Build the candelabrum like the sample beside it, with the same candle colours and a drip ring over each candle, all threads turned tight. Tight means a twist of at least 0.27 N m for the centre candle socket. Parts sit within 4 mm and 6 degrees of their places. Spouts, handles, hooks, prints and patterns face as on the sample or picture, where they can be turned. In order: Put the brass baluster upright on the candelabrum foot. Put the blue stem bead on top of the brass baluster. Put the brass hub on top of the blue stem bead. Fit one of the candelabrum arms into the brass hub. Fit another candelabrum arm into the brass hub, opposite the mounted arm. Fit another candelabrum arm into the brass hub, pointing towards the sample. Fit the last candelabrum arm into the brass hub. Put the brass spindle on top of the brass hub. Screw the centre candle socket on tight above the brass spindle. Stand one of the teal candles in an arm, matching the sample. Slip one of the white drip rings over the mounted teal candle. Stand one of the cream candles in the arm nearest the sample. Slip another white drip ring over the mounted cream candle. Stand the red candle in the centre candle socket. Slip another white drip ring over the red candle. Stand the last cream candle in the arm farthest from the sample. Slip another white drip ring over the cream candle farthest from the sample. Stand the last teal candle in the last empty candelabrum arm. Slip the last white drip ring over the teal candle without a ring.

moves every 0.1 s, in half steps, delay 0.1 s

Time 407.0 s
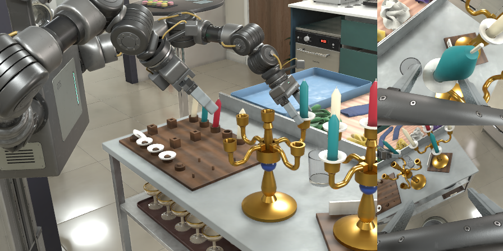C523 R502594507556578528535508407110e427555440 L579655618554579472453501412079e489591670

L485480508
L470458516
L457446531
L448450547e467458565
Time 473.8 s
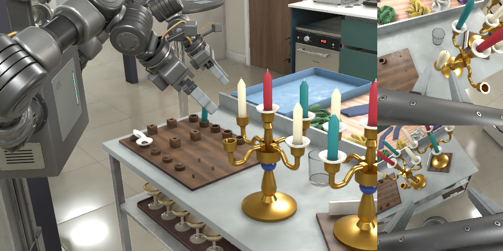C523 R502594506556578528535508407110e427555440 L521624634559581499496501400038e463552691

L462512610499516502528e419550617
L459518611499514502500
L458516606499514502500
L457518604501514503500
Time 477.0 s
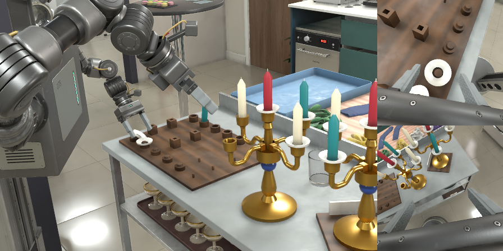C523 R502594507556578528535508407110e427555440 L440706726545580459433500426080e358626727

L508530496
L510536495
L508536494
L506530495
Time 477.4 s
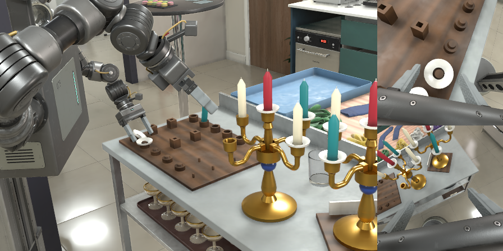C523 R502594507556578528535508407110e427555440 L441711726545580459433500426080e360628727

L504522495
hold
hold
hold
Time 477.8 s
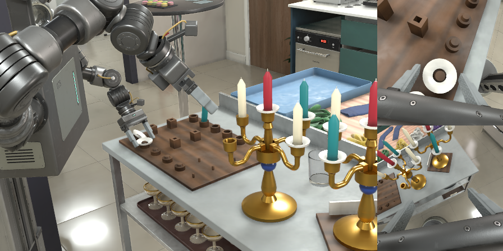C523 R502594507556578528535508407110e427555440 L442715725545580459433500426080e362630728

L498502499500500500497
hold
L500500500
L500498500500500500497
hold
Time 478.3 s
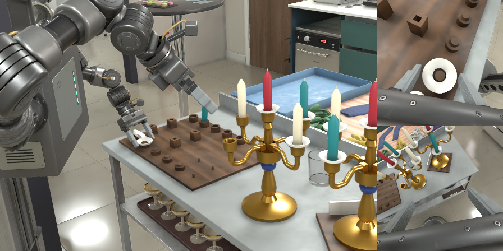C523 R502594507556578528535508407110e427555440 L442715725545580459433500426077e362630727

L500500500500500500497
hold
L500500500500500500497
hold
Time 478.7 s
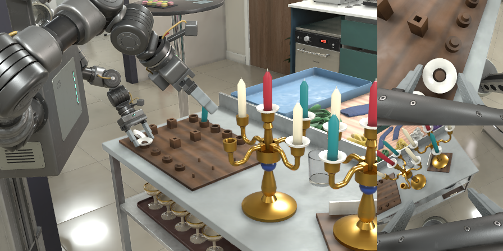C523 R502594507556578528535508407110e427555440 L442715725545580459433500426068e362630728

L500500500500500500497
hold
L500500500500500500497
hold
hold
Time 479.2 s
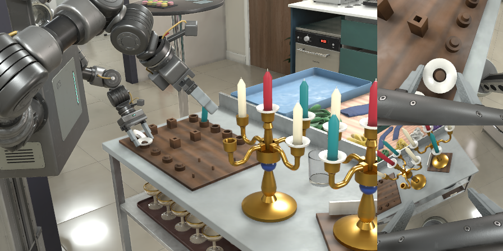C523 R502594507556578528535508407110e427555440 L442715725545580459433500426065e362630728

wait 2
L500476500e492496498
L501452496e484486497
L512436487e487480500
L525432472e498482506
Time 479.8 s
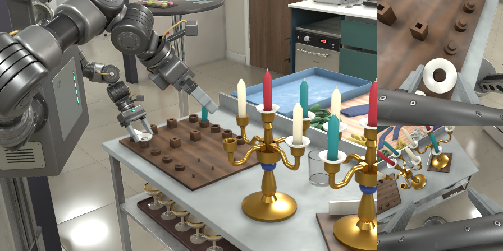C523 R502594507556578528535508407110e427555440 L442709724545580460433500426065e360629727

L543428455e505488506
L555426444e519488512
L563424438e531490516
L564424436e540490519
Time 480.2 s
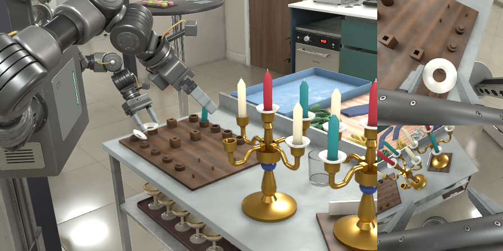C523 R502594507556578528535508407110e427555440 L452694715545580460433500426065e361626728

L561426437e548488521
L560426437e555482524
L562424436e568478525
L562424436
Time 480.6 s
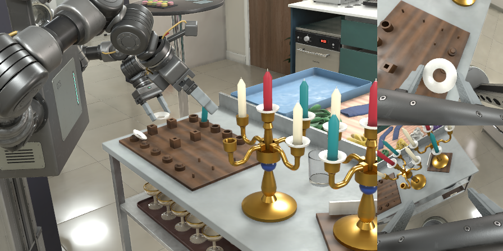C523 R502594507556578528535508407110e427555440 L465678702545580460433500426065e371623733

L561426437
L561424437
L561426437
L562424436
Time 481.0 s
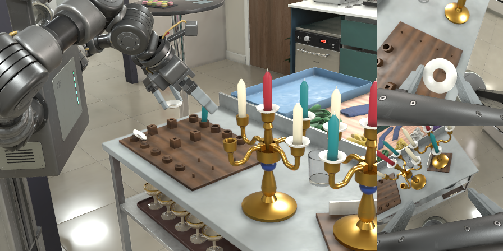C523 R502594507556578528535508407110e427555440 L477663688545580460433500426065e387615738

L561424437500502500500
L562424436
L562424436
L561424437
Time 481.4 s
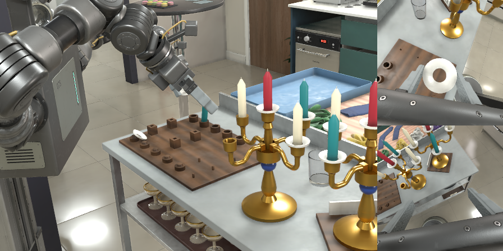C523 R502594507556578528535508407110e427555440 L490647675544580460432500427065e408602739

L559426439e586428474
L560424437
L562424436
L562426436
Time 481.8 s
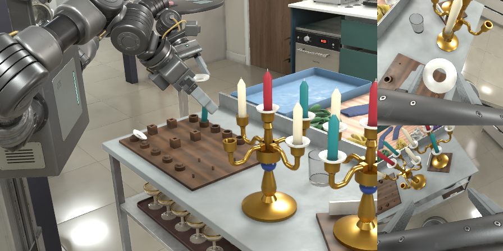C523 R502594507556578528535508407110e427555440 L503631662544580460432500427065e427587734

L565434432
L570446430
L574462423
L577480421
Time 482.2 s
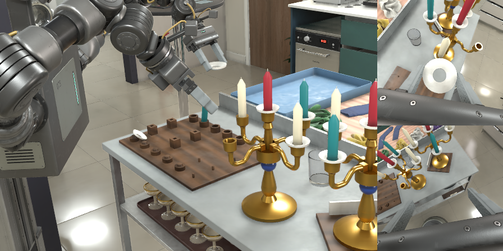C523 R502594507556578528535508407110e427555440 L517618648544580459432500427065e444574723

L574494425e569470434
L565502434499500497500
L543516457
L521524481
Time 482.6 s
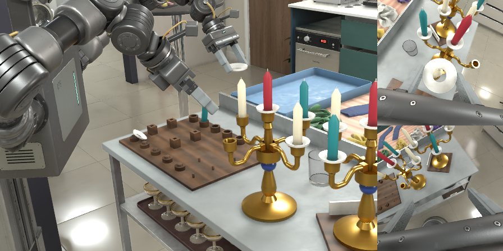C523 R502594506556578528535508407110e427555440 L532617632544580459432500427065e459567708

L505520497
hold
hold
hold
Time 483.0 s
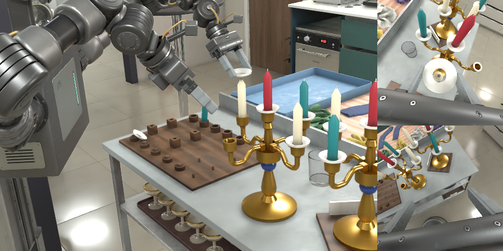C523 R502594507556578528535508407110e427555440 L533621631544580459432500427065e462569706

hold
hold
L500500500
L500506500502500501500
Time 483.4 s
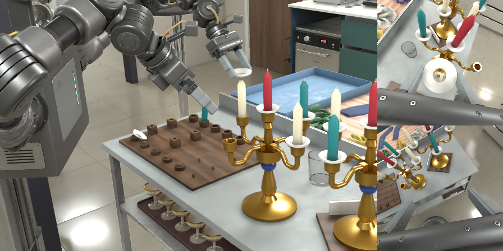C523 R502594507556578528535508407110e427555440 L533621631544580459432500427065e462569706

L498524499
L498546499
L500568500
L502580501
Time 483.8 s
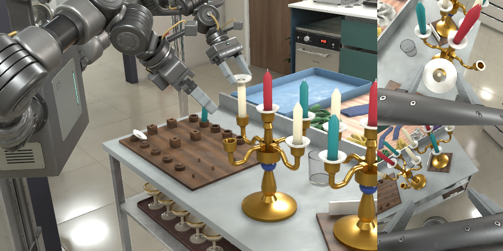C523 R502594507556578528535508407110e427555440 L533627631544580460432501427065e463571706

L501588503
L499586502e511542505
L497576501e510538503
L498564499e508532502
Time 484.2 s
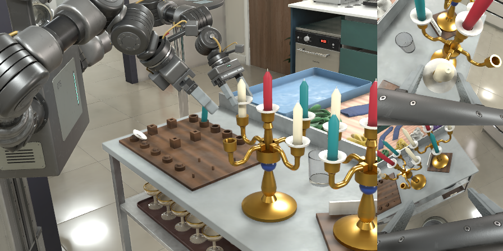C523 R502594507556578528535508407110e427555440 L533647631544580460432501427065e466582708

L498548499
L500530500
L499516502
hold
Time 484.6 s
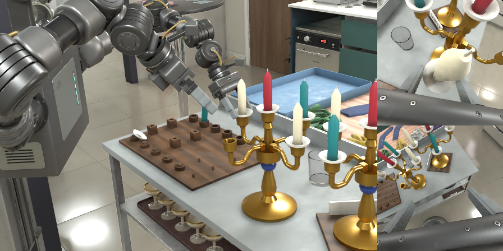C523 R502594507556578528535508407110e427555440 L533654631544580460432501427065e467586708

hold
hold
hold
L500500500499500502515
hold
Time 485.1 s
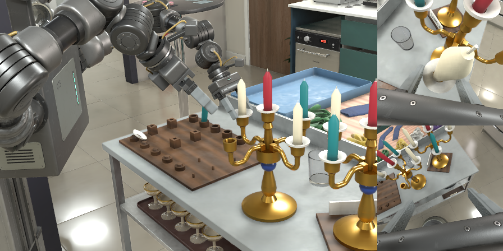C523 R502594507556578528535508407110e427555440 L533654631544580460432500427069e467586708

hold
hold
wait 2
L489480509
L476458522
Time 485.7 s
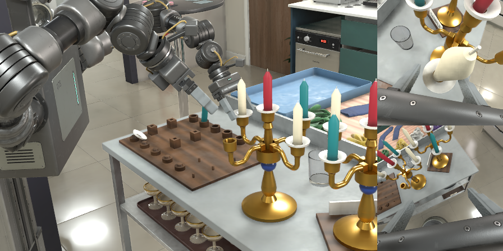C523 R502594507556578528535508407110e427555440 L533654631544580459432500427080e467586708

L464446541
L459450558502500501500
L460468582505496504500
L461488599506494506460
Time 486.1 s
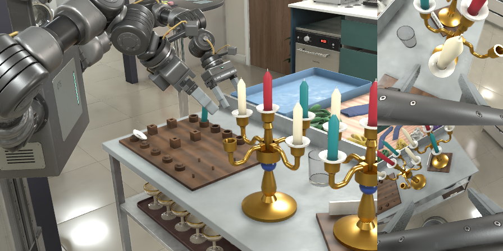C523 R502594507556578528535508407110e427555440 L527645639544580460432501427080e459583715

L462500610506494508460e431506547
L464504608506494508460e432508544
L463502610508494509474e433512540
L462502608508494507500e437516535
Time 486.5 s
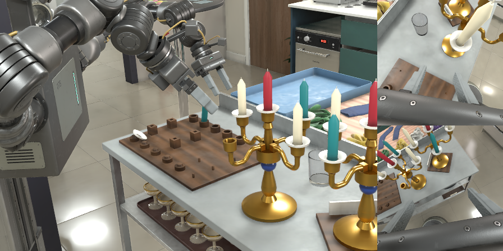C523 R502594507556578528535508407110e427555440 L518644663541584466436501423042e441585727

L464504608508492507500
L468508609508492507500
L471514613508494509500
L474518611508494509500
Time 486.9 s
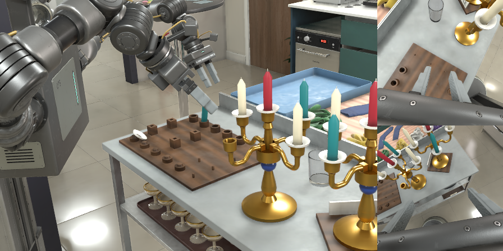C523 R502594507556578528535508407110e427555440 L512644683539588472439502421038e431588732

L477524612508492507500
L481526609508492507500
L485530608508492507500
L489534610508492507500
